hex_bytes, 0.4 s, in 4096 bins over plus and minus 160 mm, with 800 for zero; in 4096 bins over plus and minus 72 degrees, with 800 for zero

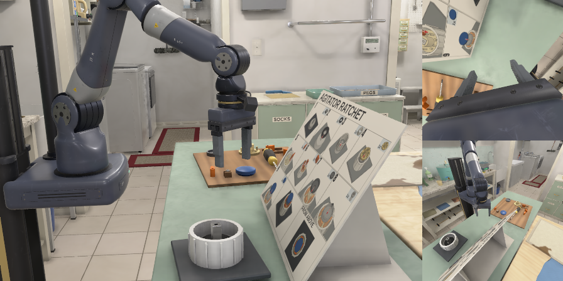R 43 272 957, 0 100 0, -73 0 -68, 78. Base. Camera 1269, -1 23 97, 100 3 0

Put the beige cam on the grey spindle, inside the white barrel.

49A39080E8067FF7A15B1800800800
